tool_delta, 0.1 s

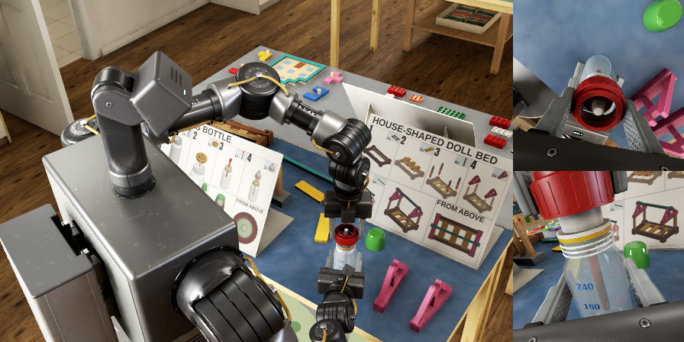R 162 1123 1067, 23 5 97, 97 0 -23, 59. L 161 1035 1060, 0 100 0, 100 0 -8, 57. Base. Camera 1197, -4 61 79, 100 6 0

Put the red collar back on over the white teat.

R495500500500499500486 L500501500500500500488 B500500500
